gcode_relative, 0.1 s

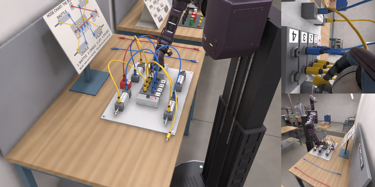R 248 -360 975, 73 9 -67, 0 99 14, 1, tips 15 30 104, 13 50 105, 6 38 52, -8 36 46, -18 35 42. Base. Camera 558 842 1839, -16 -75 -64, -98 21 -1

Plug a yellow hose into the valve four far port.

G91 G1 X0.0 Y0.0 Z0.0 A0.0 B0.0 C0.0 S0.0
M100 (thumb) -0.4 -2.5 1.5
M100 (index) -0.5 3.0 1.5
